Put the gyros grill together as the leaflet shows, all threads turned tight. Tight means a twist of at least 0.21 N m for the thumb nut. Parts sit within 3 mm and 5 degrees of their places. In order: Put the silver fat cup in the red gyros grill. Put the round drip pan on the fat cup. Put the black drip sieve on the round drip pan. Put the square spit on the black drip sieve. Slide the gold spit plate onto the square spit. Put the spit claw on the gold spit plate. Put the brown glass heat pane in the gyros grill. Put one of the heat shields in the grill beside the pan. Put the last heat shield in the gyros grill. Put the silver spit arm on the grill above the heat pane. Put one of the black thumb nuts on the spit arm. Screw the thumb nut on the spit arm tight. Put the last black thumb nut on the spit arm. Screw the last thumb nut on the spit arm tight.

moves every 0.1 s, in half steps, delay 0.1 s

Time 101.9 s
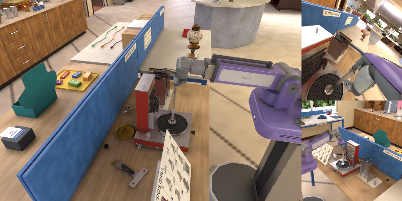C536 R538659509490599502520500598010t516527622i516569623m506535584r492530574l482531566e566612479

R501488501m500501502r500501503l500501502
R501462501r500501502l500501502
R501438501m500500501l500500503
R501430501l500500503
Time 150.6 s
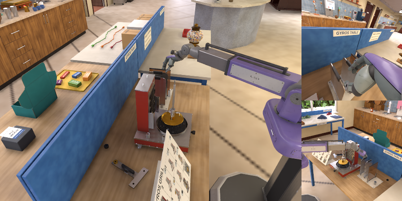C536 R526668585460590485468501595031t515525622i524570623m506571623r491531578l481533570e576624549

R481508586503542494500
R481514586503540494500
R481516586501540496500
R482518585501540496500
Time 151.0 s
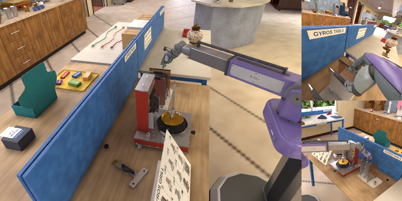C536 R522669603460592497495501600031t515525622i524570623m506571623r491531578l481533570e565624558

R484522575501536496500
R487528558501528496500
R494532531501516499500
R500526508
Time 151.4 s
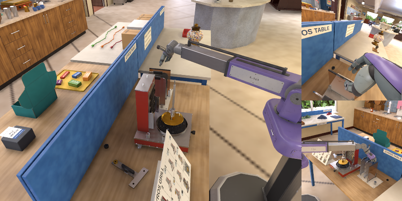C536 R519673618463593507519501598031t515525622i524570623m506571623r491531578l481533570e554628569

R501514499
hold
hold
hold
